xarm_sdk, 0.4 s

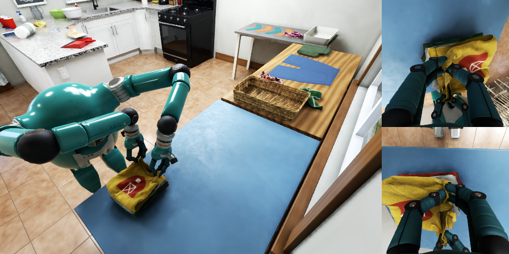R 349 99 885, 4 -11 -99, -11 99 -11, 0, tips 0 -6 143, 12 7 145, -12 8 145. L 485 108 901, -5 -33 -94, -6 -94 34, 0, tips 0 8 146, 12 -4 148, -12 -6 147. Base. Camera 924 -130 1574, -52 54 -66, 74 68 -3
right.set_servo_cartesian([348.9, 99.0, 884.8, -173.6, 1.4, -173.5])
right.set_gripper_position(0)
right.move_thumb(0.0, -6.3, 142.7)
right.move_index(11.5, 7.5, 144.8)
right.move_middle(-11.5, 7.6, 145.0)
left.set_servo_cartesian([484.7, 108.5, 900.6, 160.3, 1.6, -4.5])
left.set_gripper_position(0)
left.move_thumb(0.0, 8.1, 146.4)
left.move_index(11.5, -4.1, 148.0)
left.move_middle(-11.5, -5.6, 146.8)
base.move(0.0, 0.0, 0.0)

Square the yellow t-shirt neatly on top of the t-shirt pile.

right.set_servo_cartesian([347.0, 101.2, 883.8, -170.8, 1.0, -173.0])
right.move_thumb(0.0, 11.5, 131.9)
right.move_index(11.5, -7.2, 137.6)
right.move_middle(-11.5, -8.2, 137.1)
left.set_servo_cartesian([485.8, 109.5, 897.2, 159.8, 1.6, -4.0])
left.move_thumb(0.0, -19.6, 130.1)
left.move_index(11.5, 19.4, 135.3)
left.move_middle(-11.5, 14.4, 135.8)
base.move(0.1, 0.1, 0.0)
